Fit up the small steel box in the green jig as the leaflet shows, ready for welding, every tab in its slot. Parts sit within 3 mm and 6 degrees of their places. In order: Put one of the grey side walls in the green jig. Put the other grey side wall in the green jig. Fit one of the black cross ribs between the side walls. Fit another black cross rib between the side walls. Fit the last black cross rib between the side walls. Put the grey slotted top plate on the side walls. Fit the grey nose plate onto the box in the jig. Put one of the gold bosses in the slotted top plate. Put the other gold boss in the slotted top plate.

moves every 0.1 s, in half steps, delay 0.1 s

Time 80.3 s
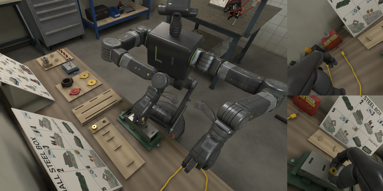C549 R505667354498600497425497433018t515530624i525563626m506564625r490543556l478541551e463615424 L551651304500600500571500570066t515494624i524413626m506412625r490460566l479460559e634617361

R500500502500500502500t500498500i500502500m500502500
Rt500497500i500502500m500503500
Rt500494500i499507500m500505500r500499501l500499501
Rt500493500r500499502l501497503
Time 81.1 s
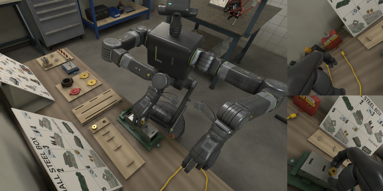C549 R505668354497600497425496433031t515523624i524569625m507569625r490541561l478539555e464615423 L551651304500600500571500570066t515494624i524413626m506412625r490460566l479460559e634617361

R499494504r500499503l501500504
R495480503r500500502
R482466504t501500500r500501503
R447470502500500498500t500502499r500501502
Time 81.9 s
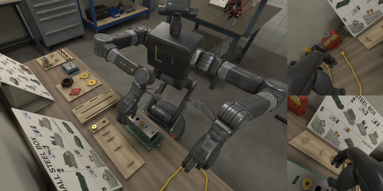C549 R481663354499600498425498433031t515523624i524569625m507569625r490540566l479539559e449613434 L551651304500600500571500570066t515494624i524413626m506412625r490460566l479460559e635617361

R365512503502500500500
R367526503502500500500
R371542504
R400550503
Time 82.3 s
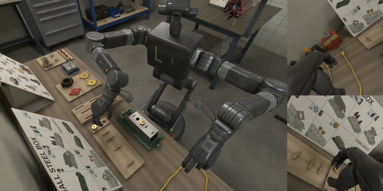C549 R453669354500600500426500433031t515523624i524569625m507569625r490540566l479539559e438619444 L551651304500600500571500570066t515494624i524413626m506412625r490460566l479460559e635617361

R437546503e483524516
R472528503
hold
R501498504500500498500
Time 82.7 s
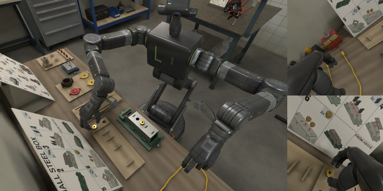C549 R444676354499600500426499433031t515523624i524569625m507569625r490540566l479539559e435622446 L551651304500600500571500570066t515494624i524413626m506412625r490460566l479460559e635617361

hold
hold
R500498502
hold
R502498501
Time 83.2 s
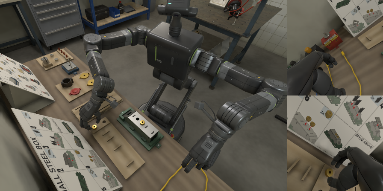C549 R445676354500600500426500433031t515523624i524569625m507569625r490540566l479539559e435622446 L551651304500600500571500570066t515494624i524413626m506412625r490460566l479460559e635617361

R502496501
hold
hold
hold
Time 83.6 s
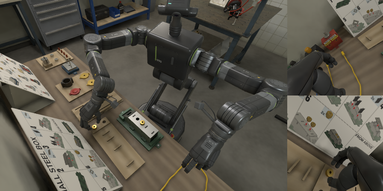C549 R445676354500600500426500433031t515523624i524569625m507569625r490540566l479539559e435622446 L551651304500600500571500570066t515494624i524413626m506412625r490460566l479460559e635617361

R500508502
R499518502
R499524502
R499520502499500502500t500503500i500498500m500498500
R499512502t500505500i500496500m500496500
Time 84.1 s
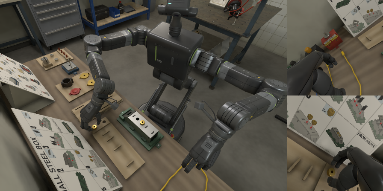C549 R445680354500600500426500433031t515523624i524569625m507569625r490540566l479539559e435625446 L551651304500600500571500570066t515494624i524413626m506412625r490460566l479460559e635617361

Rt500505500m500496500
Rt500505500i500496500m500496500
Rt500505500i500496500m500496500
Ri500496500m500496500
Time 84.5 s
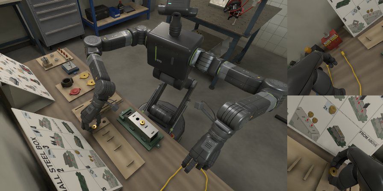C549 R445681354499600499426499433021t515529625i524565625m507565625r490540566l479539559e435625446 L551651304500600500571500570066t515494624i524413626m506412625r490460566l479460559e635617361

Rt500499500i500496500m500501500
Rt500502499i499500500m500499500
Rt500507498i499499499m499497499
Rt501512497i499498499m499495498r500500497l500500498
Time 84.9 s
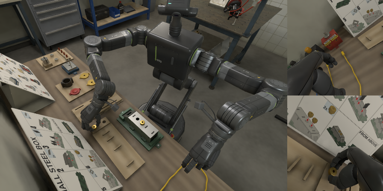C549 R445681354499600499426499433020t515529625i524563625m507564625r490540566l479539559e435625446 L551651304500600500571500570066t515494624i524413626m506412625r490460566l479460559e635617361

Rt501510497i500497499
R500496502t501509498r500500497l501500497
R500490502t500508498i499496499r500500497
R500474502i499496499r500500497l501501498
